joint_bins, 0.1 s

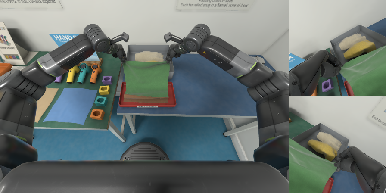R joints 76 40 -68 96 -125 72 -122, 579 -139 981, 0 20 -98, 100 0 0, 0, tips 18 49 124, 24 56 127, 5 35 117, -10 42 56, -22 42 51. L joints 76 38 -68 96 54 -72 59, 579 123 981, 0 -22 -98, -100 0 0, 0, tips 17 -49 122, 26 -53 126, 5 -36 118, -10 -43 56, -22 -42 51. Torso joints 296. Base. Head 0 55. Camera 83 0 1373, 54 0 -84, 0 -100 0

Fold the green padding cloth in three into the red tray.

128 131 128 135 128 131 132 1 128 128 128 128 128 128 128 128 128 128 128 128 128 128 128 129 131 127 135 128 126 133 0 128 128 128 128 128 128 128 128 128 128 128 128 128 128 128 128 128 128 128 128 128
